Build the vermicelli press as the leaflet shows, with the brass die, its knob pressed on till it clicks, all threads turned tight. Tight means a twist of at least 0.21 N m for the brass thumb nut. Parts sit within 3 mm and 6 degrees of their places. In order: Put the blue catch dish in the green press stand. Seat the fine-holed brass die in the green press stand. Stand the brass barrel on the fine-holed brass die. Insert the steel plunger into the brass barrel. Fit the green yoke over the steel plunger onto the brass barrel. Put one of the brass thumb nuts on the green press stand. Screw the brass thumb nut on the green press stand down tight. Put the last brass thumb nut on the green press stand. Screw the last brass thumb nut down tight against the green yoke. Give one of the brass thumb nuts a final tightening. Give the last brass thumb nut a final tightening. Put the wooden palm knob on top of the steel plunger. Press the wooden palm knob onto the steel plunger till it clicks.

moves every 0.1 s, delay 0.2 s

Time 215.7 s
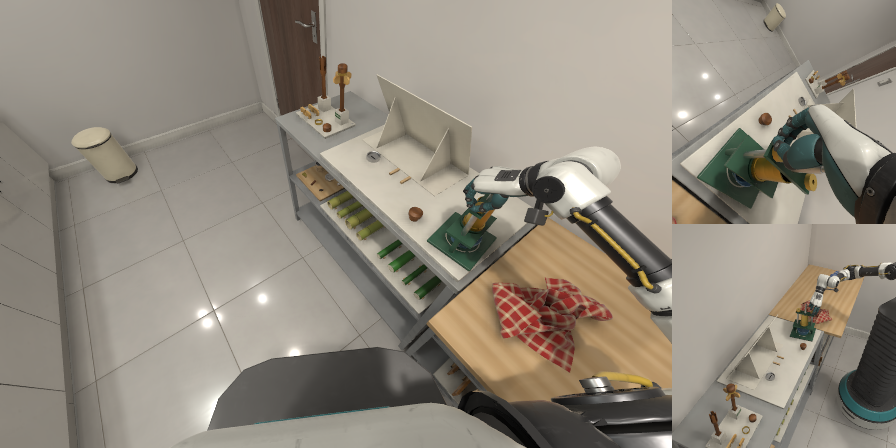C552 R585623358516597518425500566000t528550617i524556625m506560625r490543556l478542551e613586258

R503487501t488489504i499498499m500497499
R503488501t488490504i500497499m500498500r500500501l500500501
R500492500t494490504i500503500m500502501r500498507l501498506
R498495500t497494502i501505501
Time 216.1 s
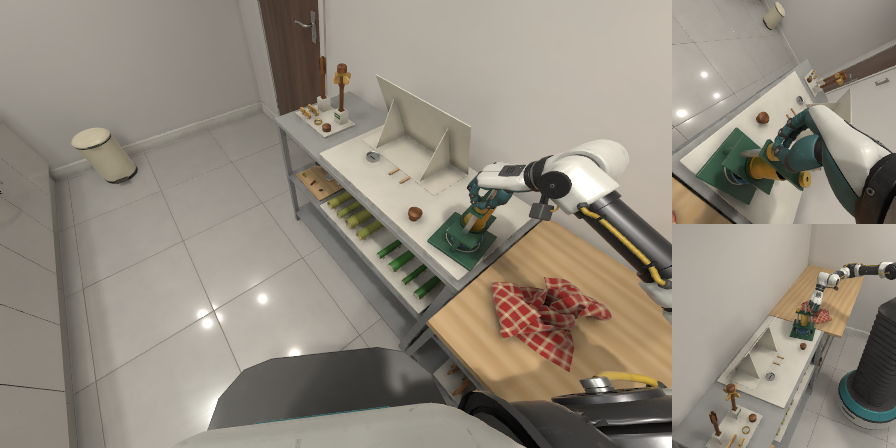C552 R586619359517597518426500567000t519541621i523555624m506557624r490543556l478542551e614583258

hold
Rr500500502l500500502
Rr500500502l500500502
Rr500500502
